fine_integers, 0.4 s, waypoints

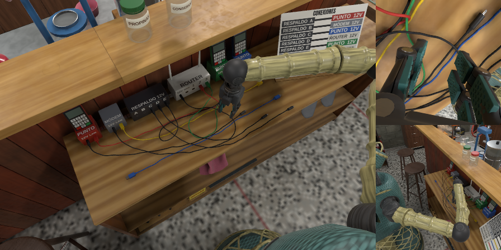R 656 -249 84, 0 0 -100, -94 -35 0, 42. Base. Camera 293 189 958, 40 -26 -88, -59 -81 -3
65571,-24921,8414,25789,-17930,-42,4152,0,0,0

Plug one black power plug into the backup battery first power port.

62683,-31052,5817,23475,-20847,-155,4153,-3,0,-5
